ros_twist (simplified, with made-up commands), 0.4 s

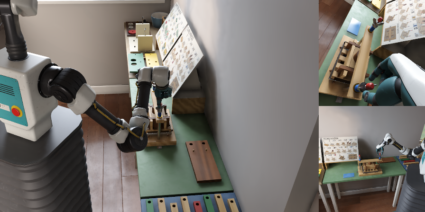R 460 -347 247, -11 -5 -99, 96 26 -12, 13, tips 15 28 125, 15 66 125, 7 44 68, -10 42 60, -22 41 55. Base. Camera -825 -867 1195, 76 31 -57, 40 -92 3

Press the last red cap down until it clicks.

twist: {linear: {x: -0.005, y: -0.003, z: 0.038}, angular: {x: 0.02, y: -0.04, z: 0.00}}
gripper: {position: 0.011}
thumb: {thumb_x: 0.000, thumb_y: 0.000, thumb_z: 0.000}
index: {index_x: 0.001, index_y: -0.002, index_z: 0.000}
middle: {middle_x: 0.000, middle_y: -0.002, middle_z: 0.007}
ring: {ring_x: 0.000, ring_y: -0.002, ring_z: 0.008}
little: {little_x: -0.001, little_y: -0.001, little_z: 0.006}
cmd_vel: {linear: {x: 0.000, y: 0.000}, angular: {z: 0.000}}
